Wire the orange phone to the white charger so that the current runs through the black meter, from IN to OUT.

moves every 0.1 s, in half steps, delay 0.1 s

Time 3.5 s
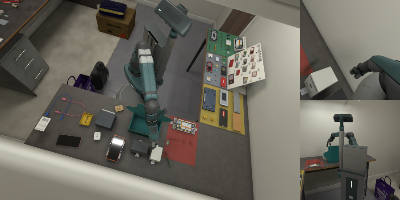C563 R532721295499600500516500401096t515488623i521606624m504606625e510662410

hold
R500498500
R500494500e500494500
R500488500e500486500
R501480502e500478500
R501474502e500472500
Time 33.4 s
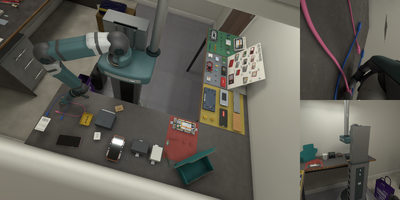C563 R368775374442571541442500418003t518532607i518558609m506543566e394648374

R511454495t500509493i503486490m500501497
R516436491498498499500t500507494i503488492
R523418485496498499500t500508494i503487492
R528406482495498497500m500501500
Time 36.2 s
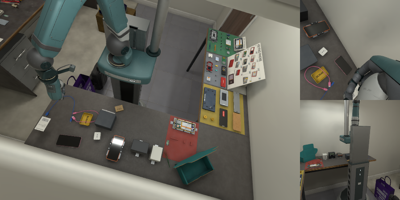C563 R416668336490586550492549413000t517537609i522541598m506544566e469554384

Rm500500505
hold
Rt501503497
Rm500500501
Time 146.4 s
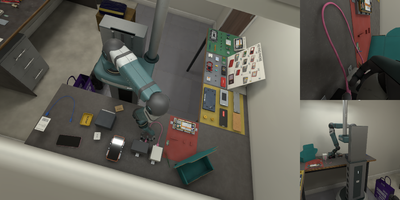C563 R528766298481576438598512484008t518530606i518563607m507543574e525635311

hold
Rt499505500i500496501
hold
Ri500495500
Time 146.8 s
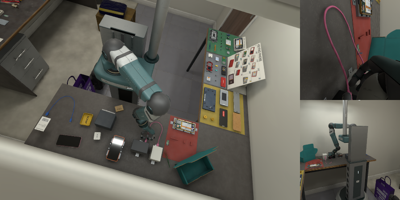C563 R528766299481576438598512485004t517533607i518561608m507543574e526635311

Ri501495500
Rt501502500i501495500
Rt500502500i500495500
Rt500497500i500495500
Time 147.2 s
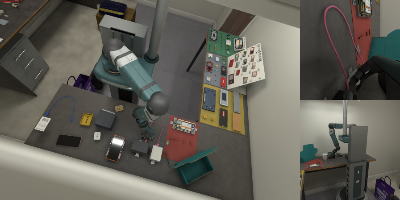C563 R528766299481576438598512485000t518536607i519555608m507543574e526635311

Ri501495499
Ri501495499
Ri501495499
Rt500503499i500498499
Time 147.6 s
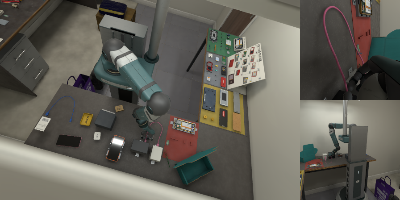C563 R528766299481576438598512485000t517533606i520550608m507543574e526635311

R498498501t501511495i501492494m500500498
R496498499t502519490i503486489m500500497
R495498497500502500500t503523486i504481484
R496500495t503522486i504481484m500500497
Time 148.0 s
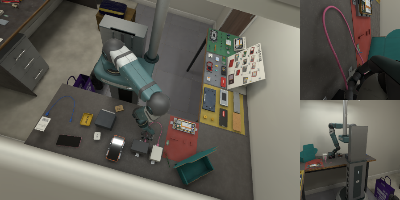C563 R528766298481576438598512484000t518537605i520548607m507543571e525635311

R498500492t503522486m500500497
R500500492500502500500m500500497
R501500489i505481484m500500497
R503500487m500500497
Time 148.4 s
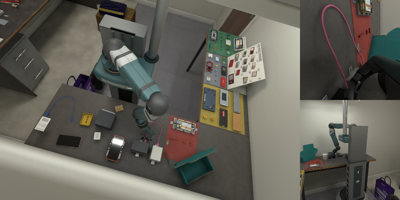C563 R527766298480577439598512484000t518538605i520548606m507543568e525635310

R504500484m500500497
R503500482499502498500m500500497
hold
R504500486m500501498
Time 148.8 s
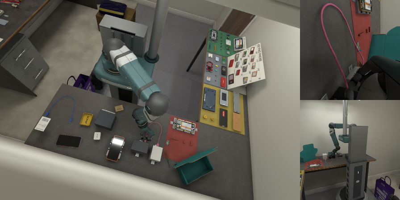C563 R527766297479577439598512482000t518538605i520548606m507543564e524635310

hold
hold
R504500493m500501499
R501500498
R501500498t502515491i503488490m500500502
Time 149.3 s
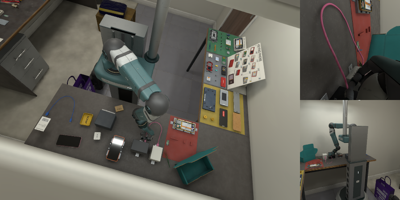C563 R527765297479576439598512482000t518538605i520548606m507545563e524635310

R503500497t501503498i500502498m499500504
Rt500494502i498513501m499499510
Rt500493502i498514502m500499505
Rt500492502i498513502m500500503
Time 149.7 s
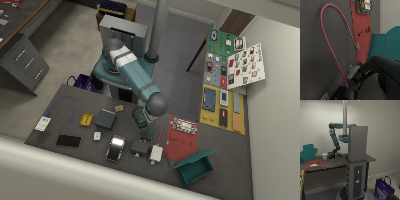C563 R526765297480577439598512482000t518538605i519552606m506544567e524635310

Rt499493502i498511503m500500502
Ri499504501
Ri500498500m500500502
Rt500501500m500500502
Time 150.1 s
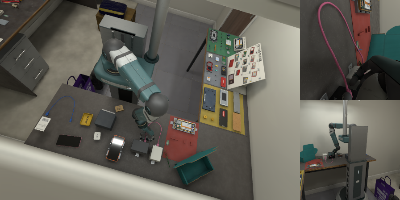C563 R527765297480577439598512482010t518530607i517566608m506544572e524635310

hold
Rt500502499
Rm500500501
hold
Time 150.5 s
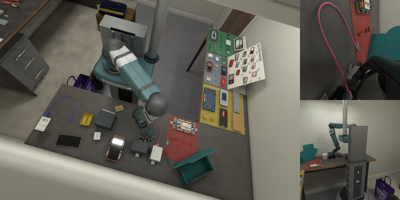C563 R527765297480577439598512482007t518531606i518563608m506544573e524635310

R500492500
R499482502
R493468504
R484456509501504498500t499494500i499506500
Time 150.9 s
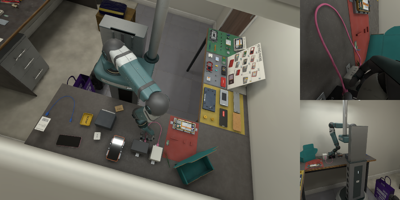C563 R526762297480577439598512482007t517531606i518563608m506544574e524631310

R465452516503512495500t499493500
R444456524504520493500
R422468532507530488500
R407478539508538485500i500501500
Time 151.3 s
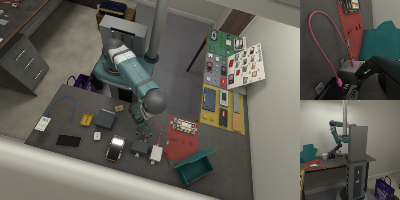C563 R515753303476580445595507469016t517525606i517569608m506544574e518625307

R399484539508544483500
R395486534508550483500
R393488524507558481500
R394490513507562479500
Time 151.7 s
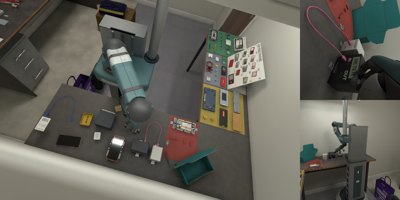C563 R494750311470587461577498436017t517525606i517569608m506544574e501630298

R393490505504566478500
R394492499504570478500
R392494499502570479500
R392496501500570477500
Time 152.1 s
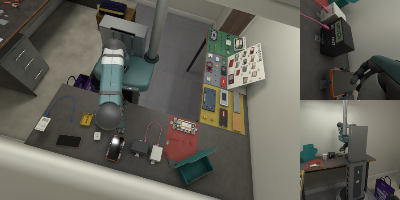C563 R471748312470593479535490407017t517525606i517569608m506544574e471630294

R394498507498570478500
R393500511496570478500
R394500522492570479500
R395502532492570479500
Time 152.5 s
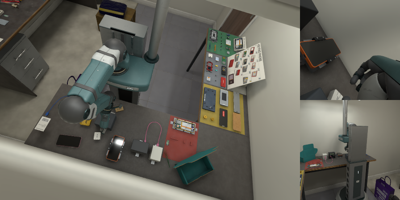C563 R449748315480597490481486403017t517525606i517569608m506544574e442629301

R397502541490570480500
R399504547489568482500
R399506554487568483500
R399508555485568483500
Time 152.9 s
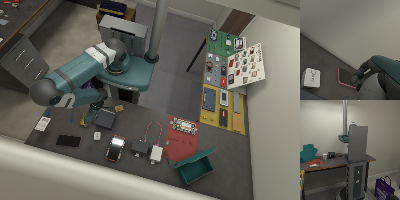C563 R431749323488599490438485423017t517525606i517569608m506544574e422628312

R399510555484566486500
R398512550484560488500
R394514543484556488500
R389518535485550490500
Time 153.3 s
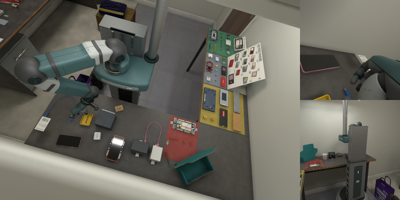C563 R406752334494598481406487467017t517525606i517569608m506544574e401625337

R393522532483546492500
R392524530483542492500
R394526530483538492500
R394528530484538494500
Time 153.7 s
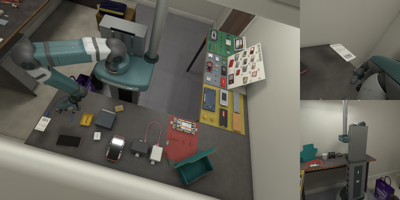C563 R386756339492596472400491497017t517525606i517569608m506544574e396624348

R397532533482536495500
R400536535482534497500
R412532533484530496500
R426528531487526497500
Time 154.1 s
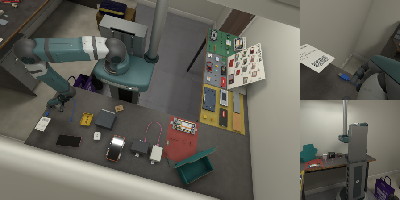C563 R362764345487591461404498526017t517525606i517569608m506544574e392630360

R447520525491518498500
R468512517496510499500
R486506510498506501500
R495502505
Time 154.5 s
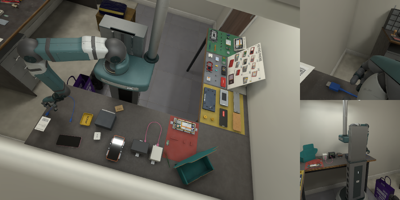C563 R354767348484589458406500535017t517525606i517569608m506544574e391633363

hold
hold
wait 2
R496506493498500501500
R487514485
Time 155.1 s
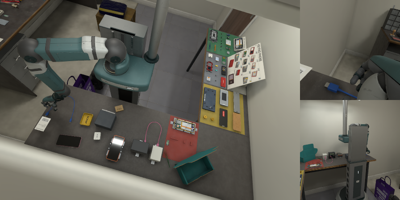C563 R353767349484589457407500536017t517525606i517569608m506544574e391634364

R478524475494500502500
R473532470492500502500
R479534477
R488530487496500501500
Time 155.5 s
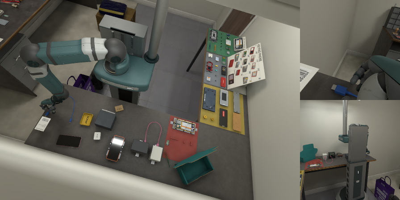C563 R349772344483587454407500536017t517525606i517569608m506544574e391640361

R496522495
R499514498t501505500i501495500
R500506500
hold
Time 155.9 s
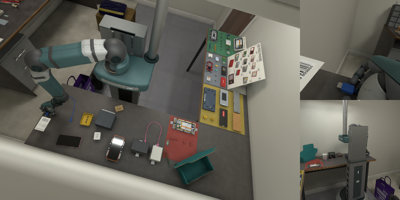C563 R348777342482586453407500536014t517526606i518567608m506544574e391645361

Ri500496500
hold
Rt500502500
R500504500500500500500i500497499
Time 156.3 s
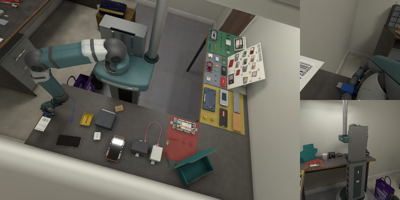C563 R347777342482586453407500536009t518529606i518563607m506544574e391645361

Rt501510496i502489495m500500498
R502504499498502501500t502518491i504482490m500500497
R502502499487510506500t501516492i503485492m500500497
R502502501476518511500t500513494i502488494m500500497
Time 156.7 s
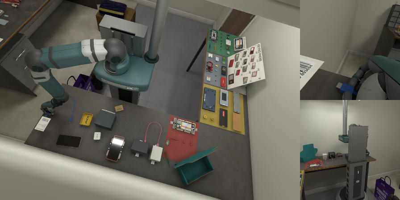C563 R347777342481586453407500537004t519532605i518560606m506544572e391646361

R502502501473522514500t499508496i501491496m500500497
R502504501473518514500m500500497
R502504501482512509500t501514492i503485492m500500497
Rt501520488i504481488m500500497
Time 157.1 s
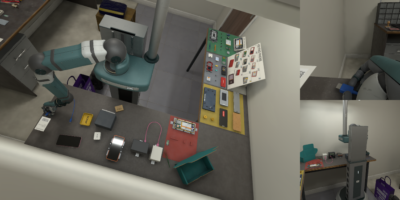C563 R347777342467574441413500549004t519533606i518560607m506544569e392652361

Rm500500497
Rt502522487i504479487m500500497
R500496500m500500497
R500490500m500501498
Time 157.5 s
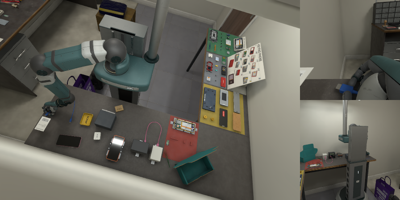C563 R347777342465572440414500551004t519533606i519560607m507544565e392653361

R500486500t501520487i504480487m500501498
R502482499t501517490i504484490m500501498
R500472500t500513493i502487493m500501498
R499464498t500510494i502490494
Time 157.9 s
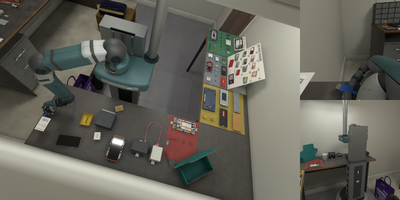C563 R347774342465572440414500551004t519533607i518559608m506545562e392651361

R500460500
R500460500m500500501
R500470500
R501482498
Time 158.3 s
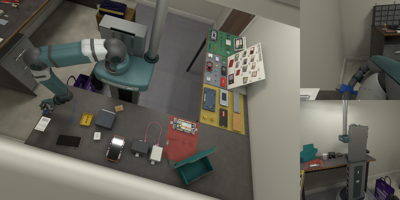C563 R347766342465572440414500551005t519533606i518559608m506546561e391642361

R501492498
hold
R500498500
hold
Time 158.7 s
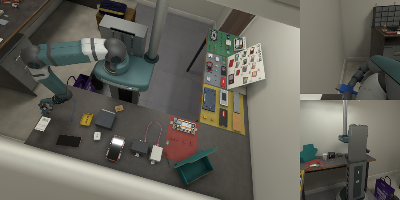C563 R347763342465572440414500551004t519533606i518559608m506546562e391640361

hold
R502494501
R505484503
R507470504499500498500
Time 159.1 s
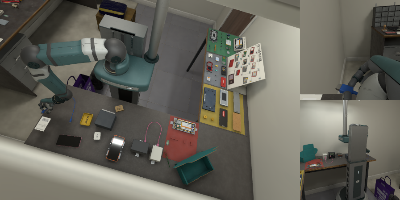C563 R348763342465572440414500551004t519533606i518559608m506546562e391639361

R512458507501500498500
R517444508501500498500
R520432511501502496500
R522418512t500511494i503488493
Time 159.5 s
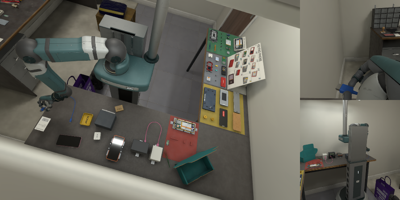C563 R350754343465573441414501551004t519533606i518559608m506546562e391630362

R527410513501502496500t500513493i503486492
R529408513501502496500t501516492i503484490
R529406513501502496500t501518490i501482488
R527406513501502496500t502520488i503481486
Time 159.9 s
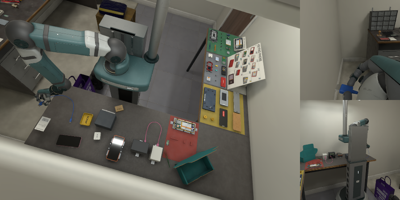C563 R356735347467574441415503552004t518533606i520559608m506546562e396610364

R527406515501502496500t502522486i504479484
R527406515500504494500t503522486
R526406518500504494500
R521408523500504494500
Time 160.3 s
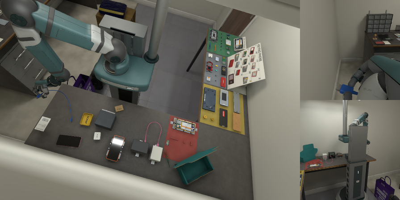C563 R362715350468575443416506554004t518533607i519559608m506546562e407587367

R518408526500506494500
R515410531500508494500
R513410538500510492500
R508412543500512492500
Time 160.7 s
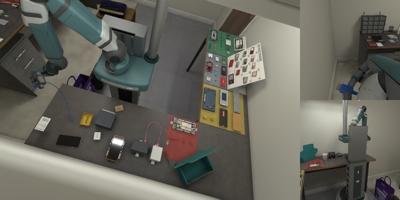C563 R366695356469577444419509558004t519533607i519559608m506546562e427568373

R505414546500514492500
R505414548499514490500
R506412550499514490500
R506412550500514492500
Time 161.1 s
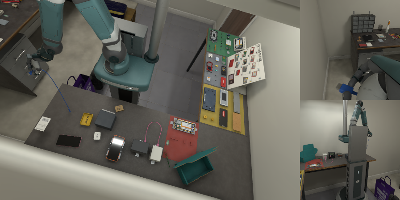C563 R368676366468579447426515566004t519533607i519559608m506546562e452556378

R505416548500514492500
R504424545500512492500
R503432541500512492500
R502444535500510494500
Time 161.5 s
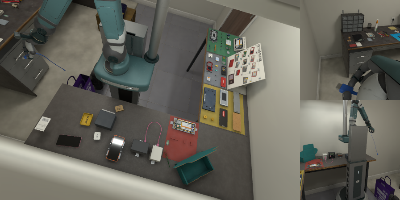C563 R369658376468580450435520573004t519533607i519559608m506546562e473553379

R502456529500508494500t501520488i504480486
R502470520t501516491i503483489m500500499
R501480512499504498500t500512493i502487492
R500490506t500510495i502489494
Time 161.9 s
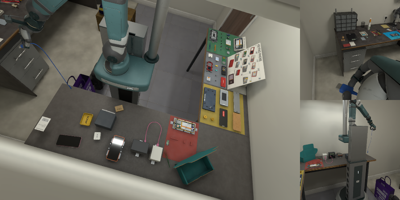C563 R370647382468581451440523577004t519533607i519559608m506546562e481553378

hold
Rm500500501
hold
hold
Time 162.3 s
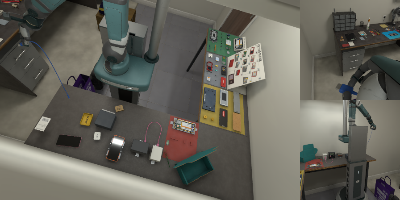C563 R369647383468581451441523577004t519533607i519559608m506546561e481553378

hold
hold
hold
hold
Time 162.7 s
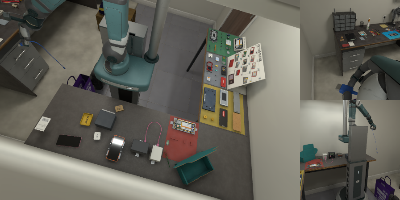C563 R369647383468581451441523577004t518533607i519559608m506546562e481553378

hold
hold
hold
hold
